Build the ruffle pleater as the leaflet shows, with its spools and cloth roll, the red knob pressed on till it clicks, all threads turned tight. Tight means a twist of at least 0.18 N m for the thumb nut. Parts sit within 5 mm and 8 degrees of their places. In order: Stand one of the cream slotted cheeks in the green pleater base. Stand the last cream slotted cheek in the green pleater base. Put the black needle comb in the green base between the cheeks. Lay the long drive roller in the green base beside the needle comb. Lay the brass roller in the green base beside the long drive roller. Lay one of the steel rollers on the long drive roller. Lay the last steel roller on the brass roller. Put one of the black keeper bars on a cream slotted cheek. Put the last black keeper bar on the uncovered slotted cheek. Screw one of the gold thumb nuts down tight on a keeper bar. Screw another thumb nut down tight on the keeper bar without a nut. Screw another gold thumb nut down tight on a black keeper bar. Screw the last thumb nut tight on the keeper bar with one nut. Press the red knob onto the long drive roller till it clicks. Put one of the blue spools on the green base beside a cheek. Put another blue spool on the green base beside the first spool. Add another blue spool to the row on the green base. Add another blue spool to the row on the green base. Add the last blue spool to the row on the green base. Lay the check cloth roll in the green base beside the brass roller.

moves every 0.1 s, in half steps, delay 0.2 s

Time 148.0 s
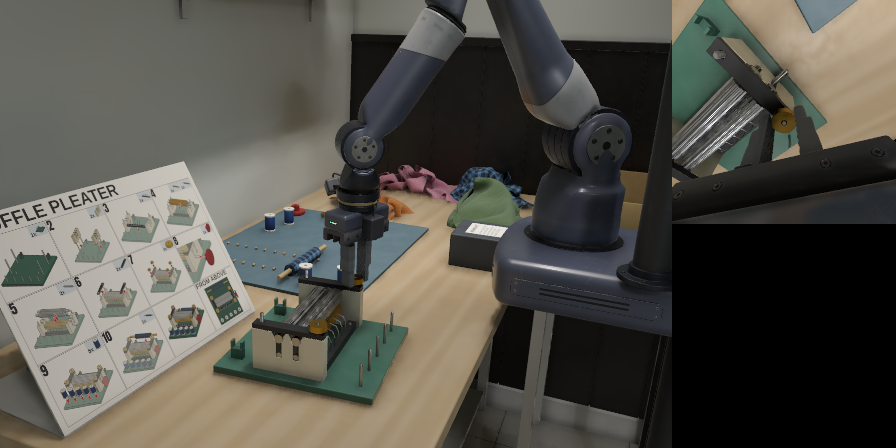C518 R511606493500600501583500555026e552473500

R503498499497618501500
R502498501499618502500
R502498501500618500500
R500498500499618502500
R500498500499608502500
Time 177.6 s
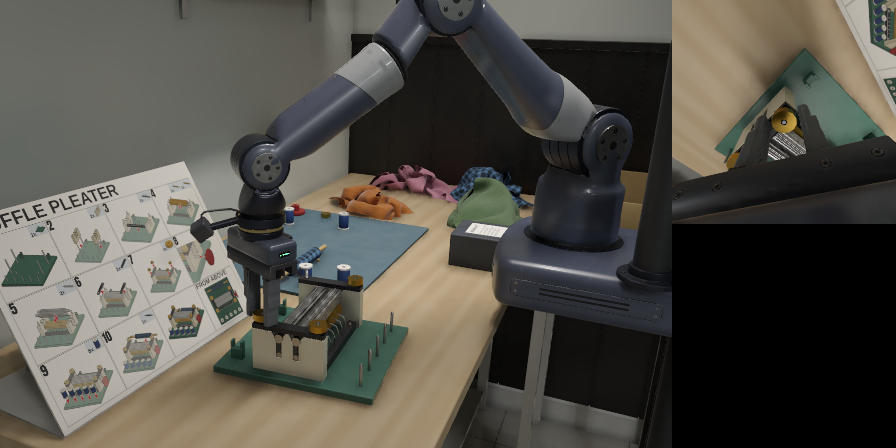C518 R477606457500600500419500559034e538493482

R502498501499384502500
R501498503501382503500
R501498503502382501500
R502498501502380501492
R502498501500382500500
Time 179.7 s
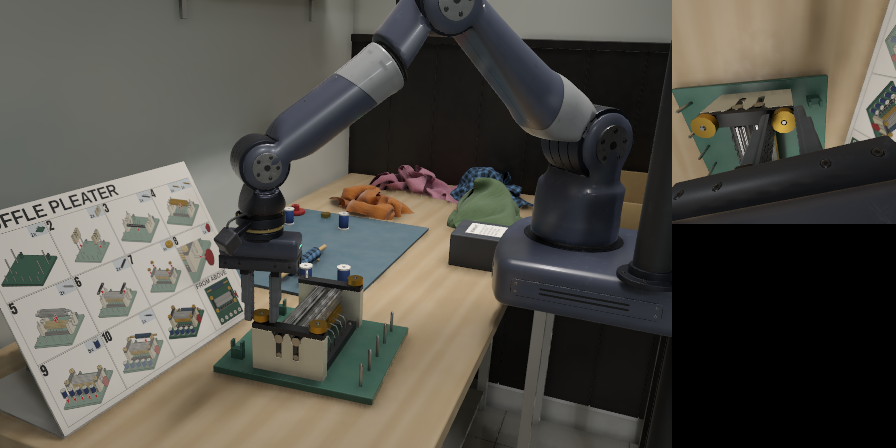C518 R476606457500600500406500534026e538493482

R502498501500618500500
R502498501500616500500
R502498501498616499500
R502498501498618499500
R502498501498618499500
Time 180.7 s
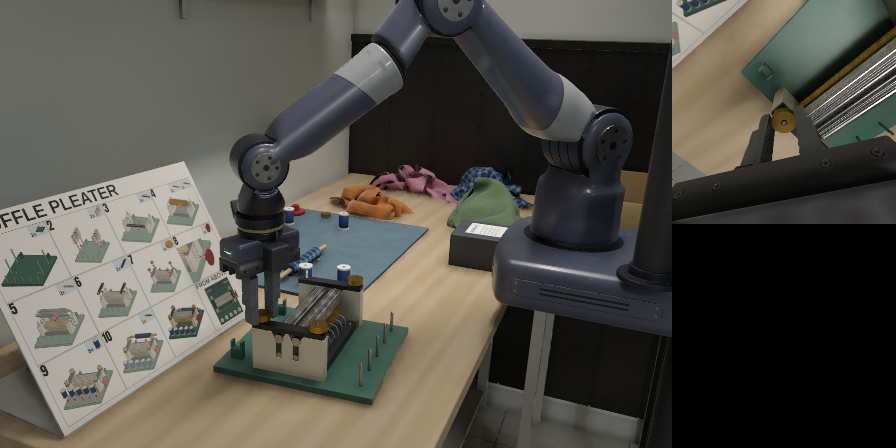C518 R476606457500600500584500554026e538493482

R502498501500618500500
R502498501500616500500
R502498501500616500500
R502498501500610500500
R502498501499566502500
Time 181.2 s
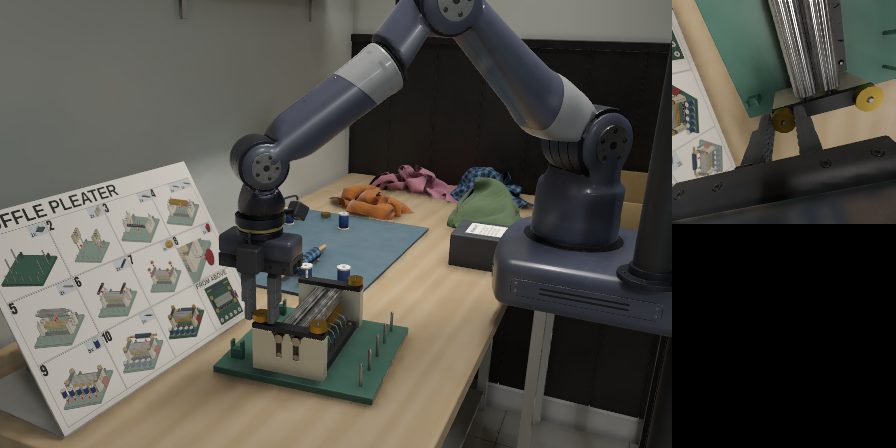C518 R476606457500600500585500448026e538493482

R502498501499522502500
R502498501500504500500
hold
hold
R502498501500454500510
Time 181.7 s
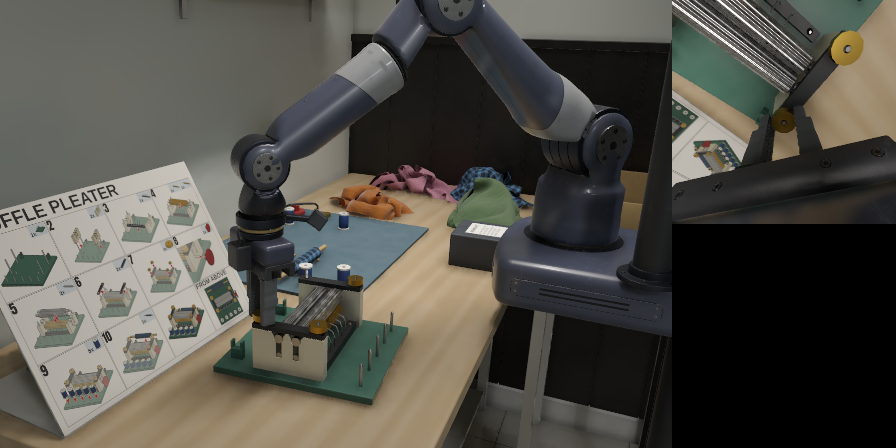C518 R476606457500600500557500418025e538493482

R502498501500408500509
R502498501500388500500
R504498501500382500500
R504498501500382500500
R502498501499382502500
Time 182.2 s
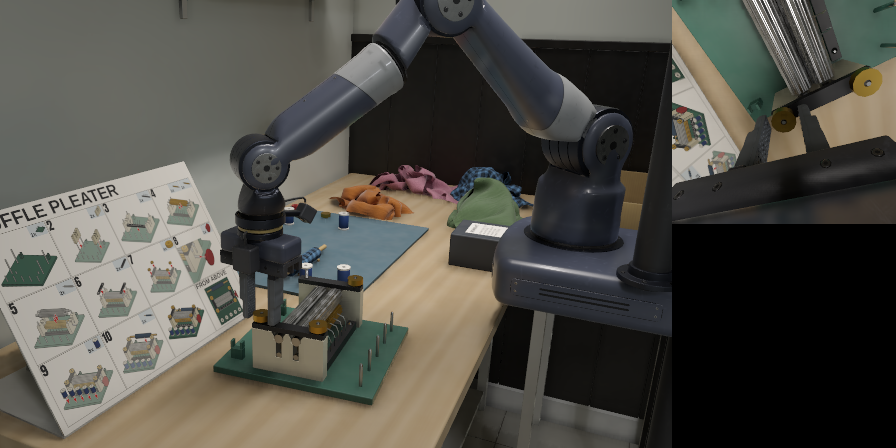C518 R476606457500600500596500471034e538493482

R502498501499380502500
R501498503500382500500
R501498503500384500500
R502498501500384500500
R502498501502382501500
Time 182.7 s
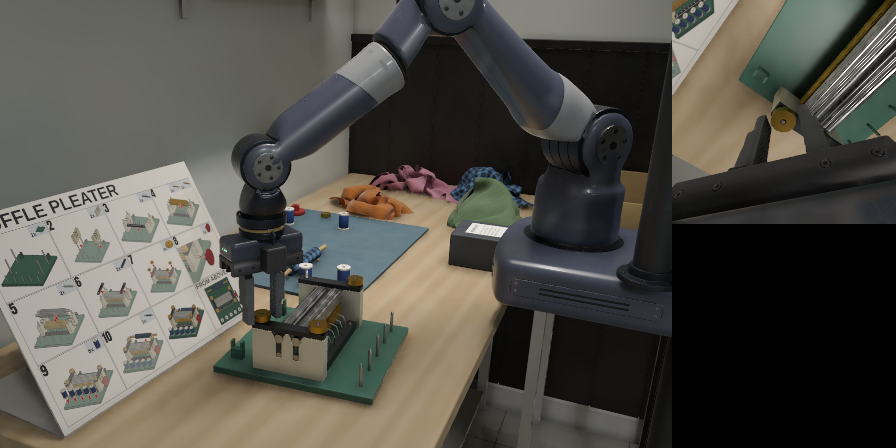C518 R476606457500600499568501573034e538493482

R502498501502380501500
R502498501500382500500
R502498501500384500500
R502500501500384500500
R502500501500382500500
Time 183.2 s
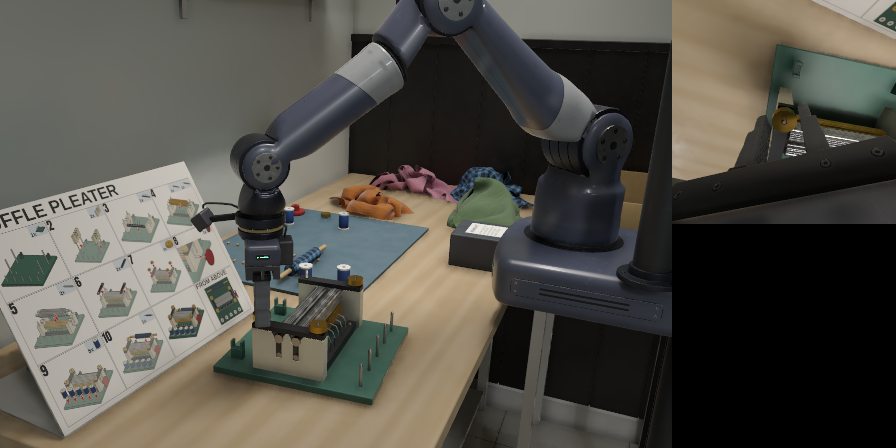C518 R476606457500600500463500593034e538493482

R501498503499382502500
R503498503499382502500
R504498501502382501500
R502498501502382501500
R502498501500380500500
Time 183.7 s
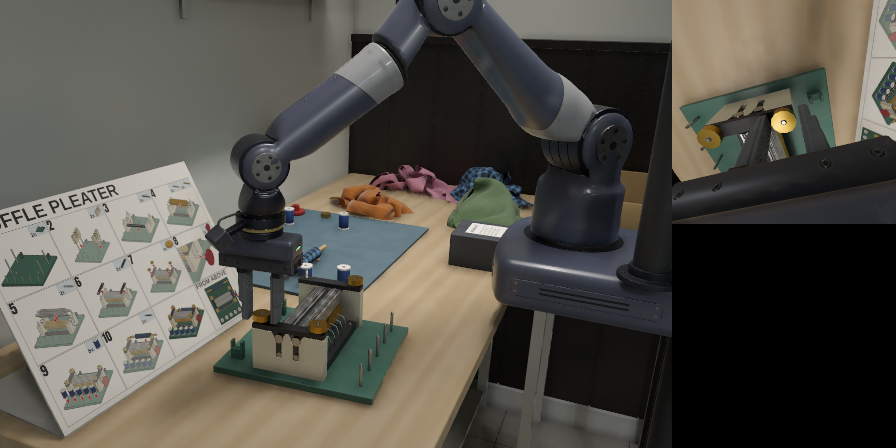C518 R477606457500600499400500508034e538493482

R502498501500380500492
R502498501499382502500
R502498501499390502500
R502498501500432500492
R502498501500476500500
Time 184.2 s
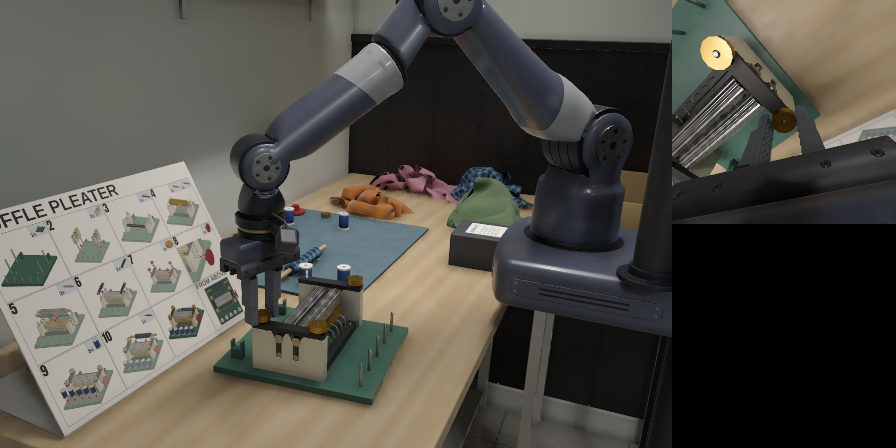C518 R477606457500600499449499414027e538493482

hold
hold
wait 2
R502498501500550500500
R502498501500598500500
R502498501500616500500
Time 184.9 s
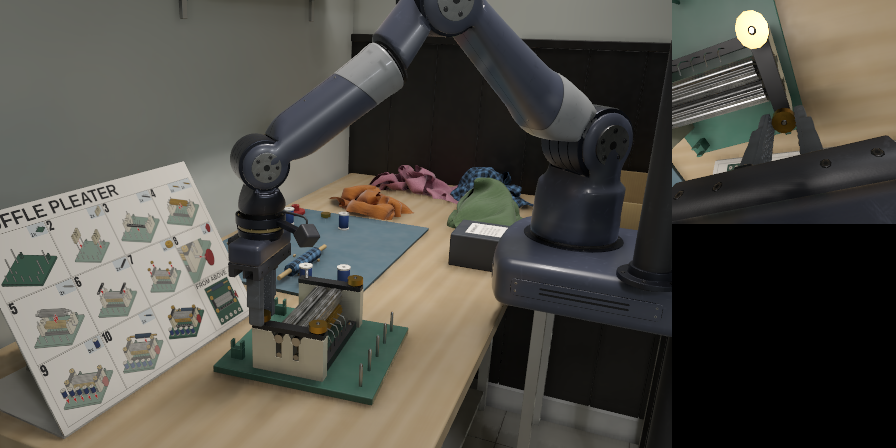C518 R477606457500600499463500407026e538493482

R502498501500618500500
R502498501500618500500
R502498501500618500500
R502498501498618499500
R502498501498618499500
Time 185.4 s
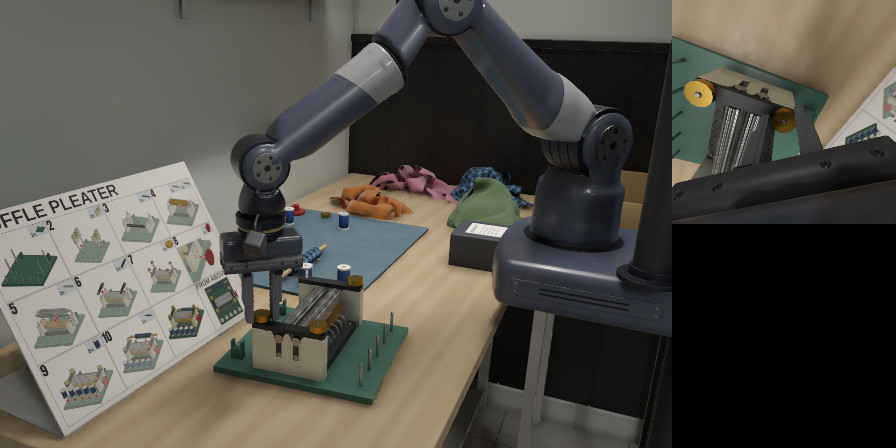C518 R476606457500600500400500490026e538493482

R502498501498620499500
R504498501500618500500
R504498501498618499500
R504498501498616499500
R504498501498618499500
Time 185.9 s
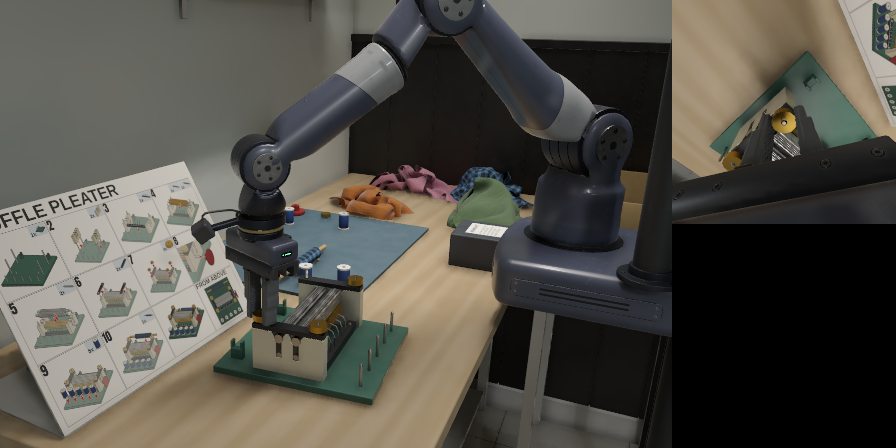C518 R476606457499600500447500585026e538493482

R504498501498618499500
R504498501498616499500
R504498501498618499500
R502498501498616499500
R502498501498618499500
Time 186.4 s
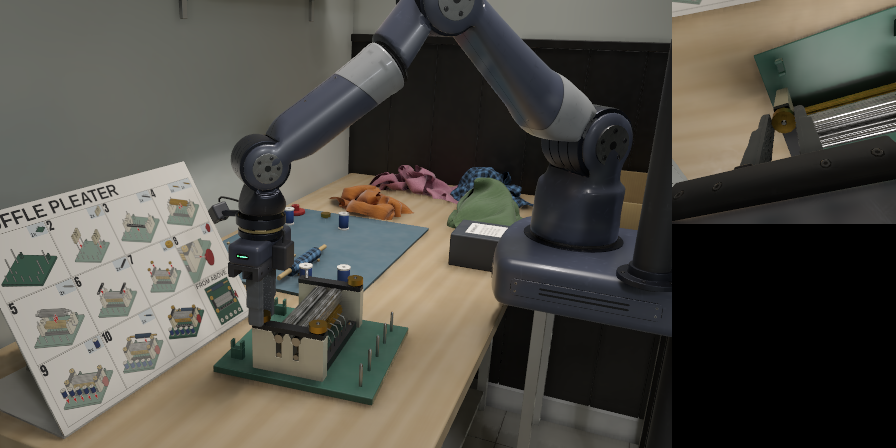C518 R476606457499600500553500585026e538493482

R502496501498618499500
R502496501498618499500
R502496501500616500500
R502496501500616500500
R502496501500618500500
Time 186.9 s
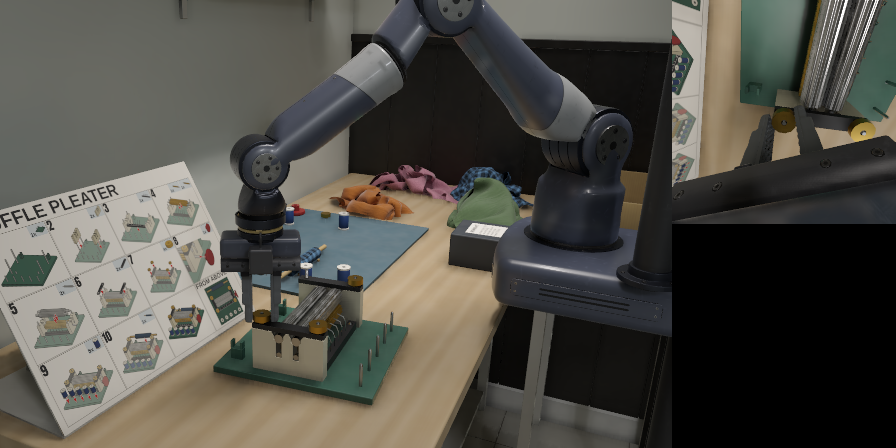C518 R476606457500600500599500490026e538493482

R502496501500610500500
R502496501500568500500
R502496501500526500500
hold
hold
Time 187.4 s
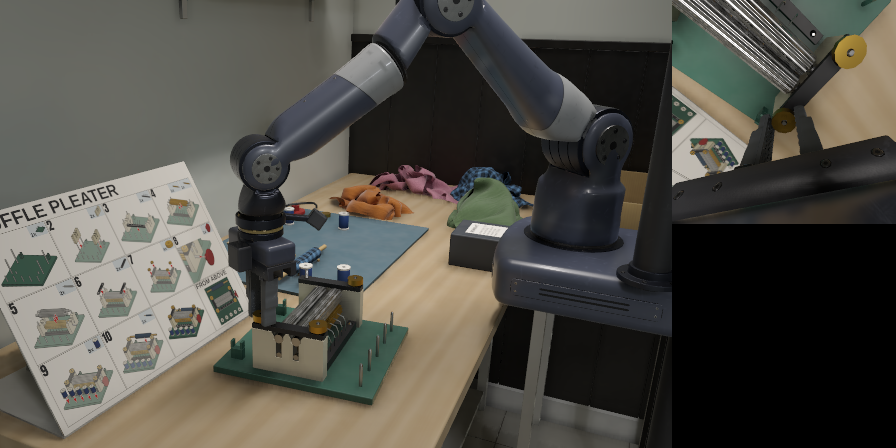C518 R477606457500600500557500418026e538493482

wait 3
R502494501
hold
hold
R502494501499460502510
R502494501499420502508
R502496501500398500500
R502500501500386500500
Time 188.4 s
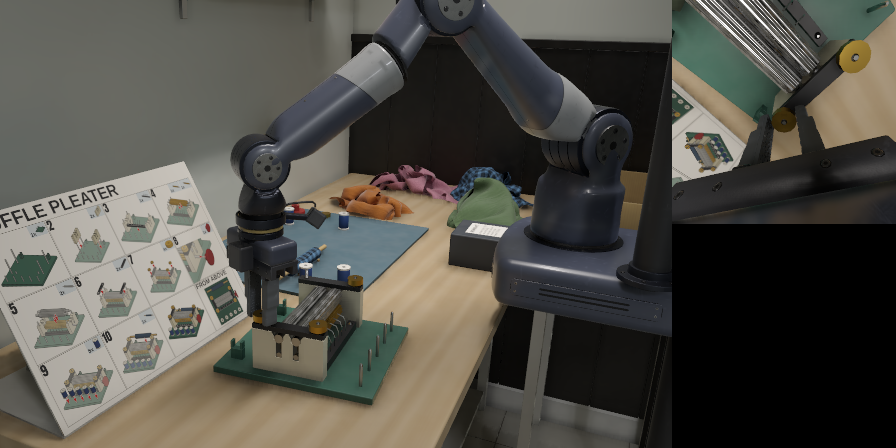C518 R476606457499600500578500437034e538492482

R502500501500384500500
R504498501500382500500
R504498501500380500500
R502498501502380501500
R502498501502382501500
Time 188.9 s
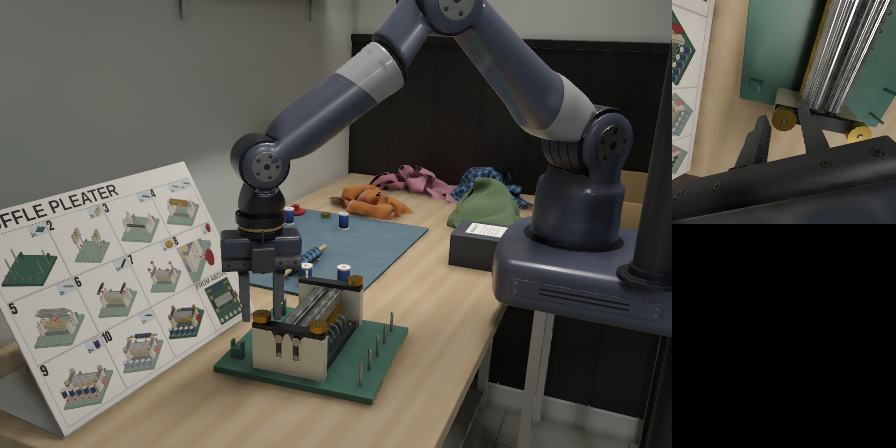C518 R477606457500600499591500542034e538493482

R502498501500382500500
R501498503500382500500
R501500503500380500500
R504500501500380500500
R504498501500384500500
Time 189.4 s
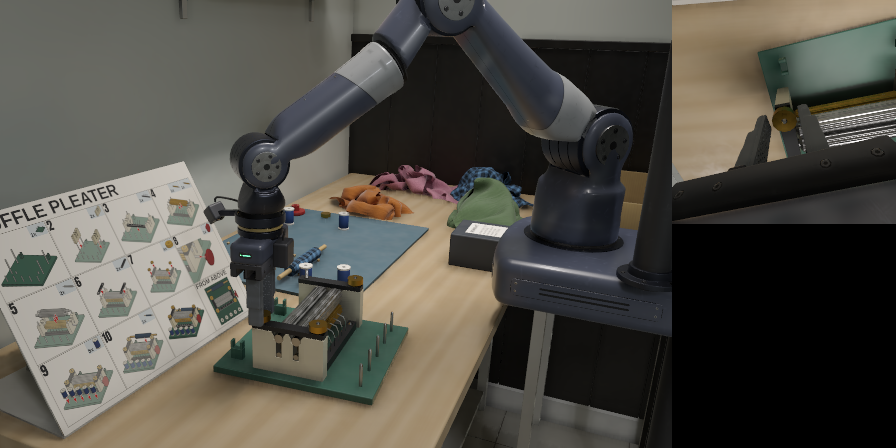C518 R476606457500600500502500600034e538493482

R502496501499384502500
R502498501499382502500
R502498501502382501500
R502498501502380501500
R502498501500382500500
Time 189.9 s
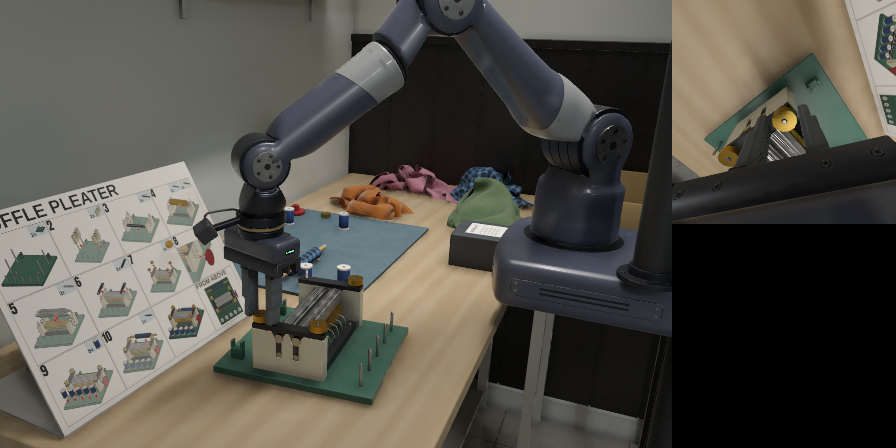C518 R477606457500600500411500546034e538493482

R502498501500382500500
R502498501499380502500
R502500501499382502500
R501498503502384501500
R501498503502382501492
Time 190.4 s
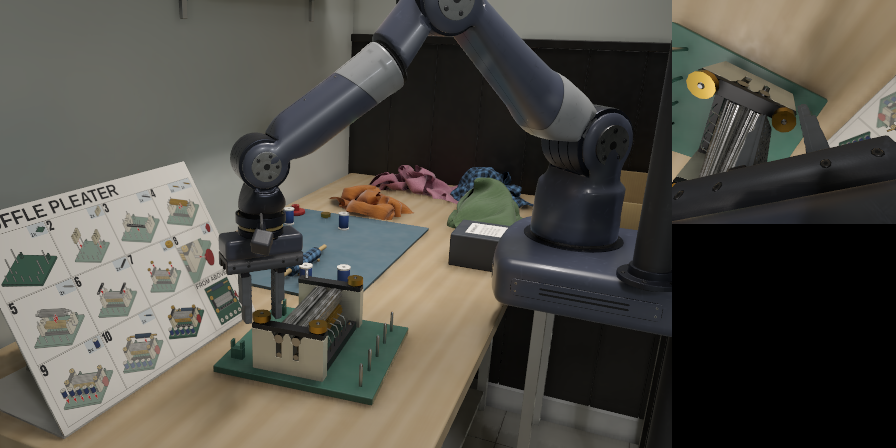C518 R477606457500600499420499440034e538493482

R502498501500382500500
R502498501500390500500
R502498501499432502492
R502498501499474502500
hold
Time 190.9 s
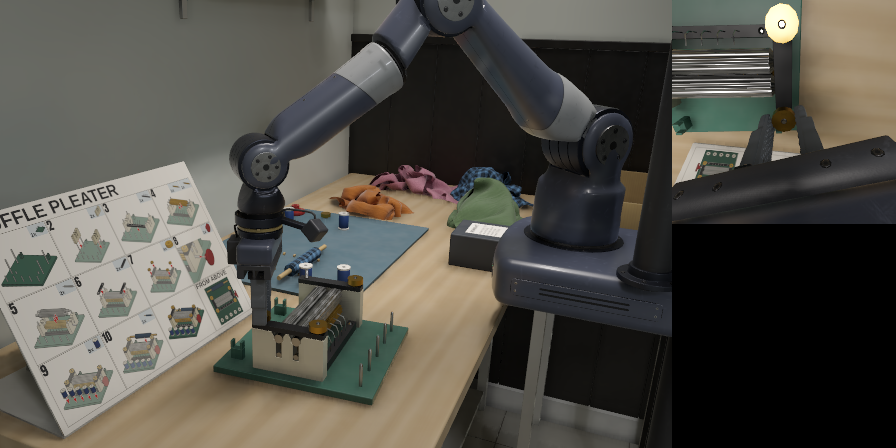C518 R476606457500600500504500400026e538493482

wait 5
R502500501
hold
hold
R502500501500550500500
R502500501498600499500
R502500501498614499500
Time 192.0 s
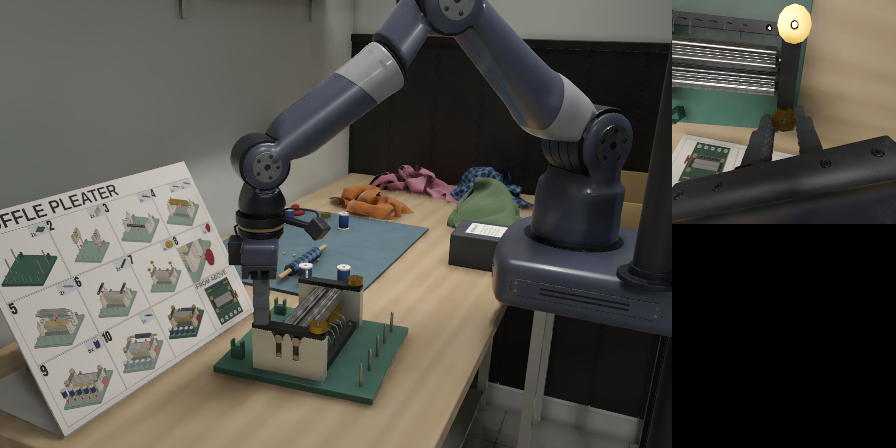C518 R476606457500600500490500400026e538493482

R502500501498616499500
R502500501500618500500
R502500501500618500500
R502500501498618499500
R502500501498616499500
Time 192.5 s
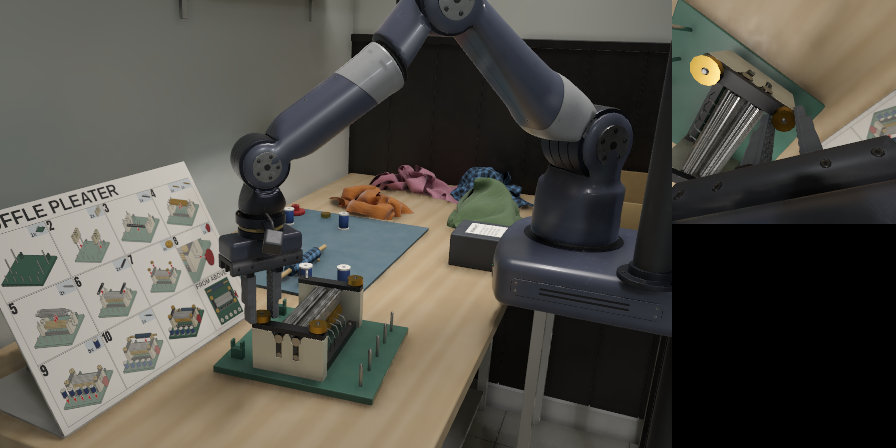C518 R476606457500600500407500464026e538493482

R502500501500616500500
R502500501500616500500
R502500501498618499500
R502500501498618499500
R502500501498616499500
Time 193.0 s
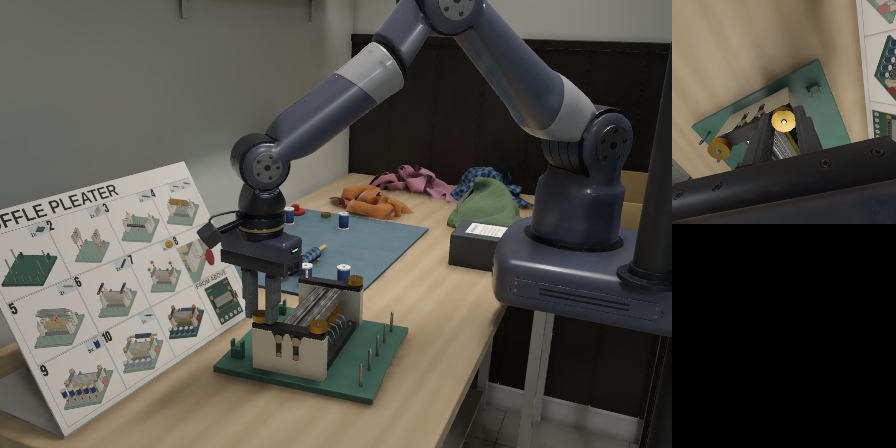C518 R476606457500600500426500568026e538493482

R502500501498616499500
R502500501498616499500
R502500501498618499500
R502500501500618500500
R502498501500618500500
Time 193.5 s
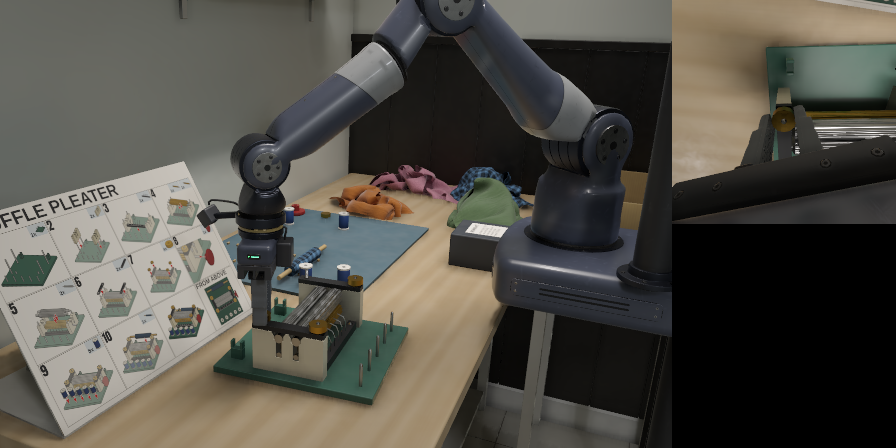C518 R476606457500600500528500596026e538493482

R502498501498618499500
R502498501498618499500
R502498501498618499500
R502498501500618500500
R502498501500620500500
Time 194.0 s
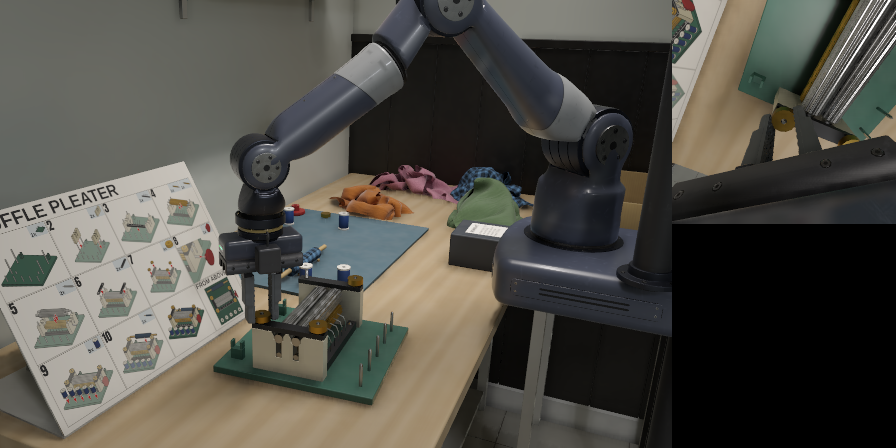C518 R476606457500600499598500518025e538493482

R502498501500610500500
R504498501500572500500
hold
hold
R502498501
